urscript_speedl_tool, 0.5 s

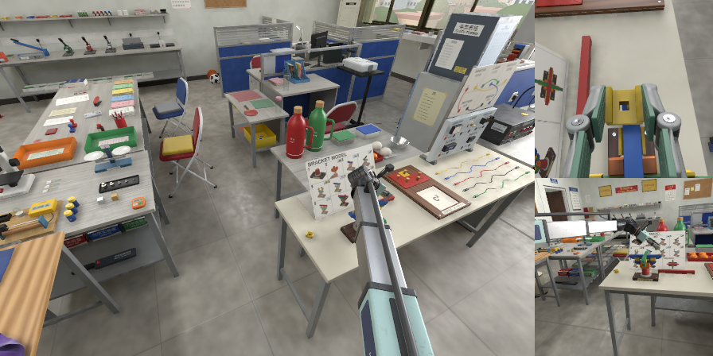R 515 704 774, 72 62 32, 40 0 -92, 31. Base. Camera 926, 0 63 78, 100 0 0

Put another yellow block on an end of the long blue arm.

speedl(in_tool([-0.013, 0.003, 0.018, 0.00, 0.00, -0.01]), a=5)
rq_move(255)
set_base([0.000, 0.000, 0.000])
